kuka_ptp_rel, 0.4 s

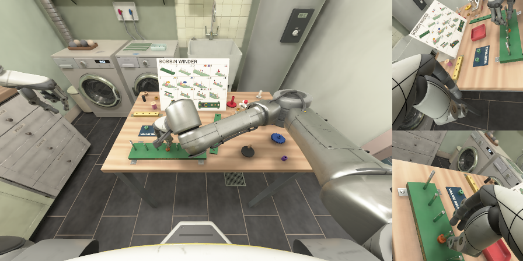R joints 76 27 -78 132 40 -82 77, 455 124 84, 2 1 -100, 73 69 2, 20, tips 16 33 135, 26 68 135, 7 69 136, -11 46 62. L joints 20 101 -10 102 128 -68 -42, 518 509 202, 0 -1 -100, -58 82 -1, 5, tips 16 -36 134, 17 -66 135, 7 -47 80, -11 -44 71. Torso joints 634. Base. Head 0 48. Camera 133 3 511, 67 0 -75, 0 -100 0

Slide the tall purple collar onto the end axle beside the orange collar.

R: PTP_REL {A1 5.73, A2 9.97, A3 8.95, A4 3.51, A5 15.02, A6 4.82, A7 -9.18}
R: GRIP(25.6)
R: SET_index({index_x 0.0, index_y -1.3, index_z 0.0})
R: SET_middle({middle_x 0.0, middle_y -1.2, middle_z 0.0})
R: SET_ring({ring_x 0.0, ring_y -0.4, ring_z 5.4})
L: PTP_REL {A1 0.02, A2 0.01, A3 0.00, A4 0.13, A5 -0.07, A6 0.05, A7 0.12}
L: GRIP(4.7)
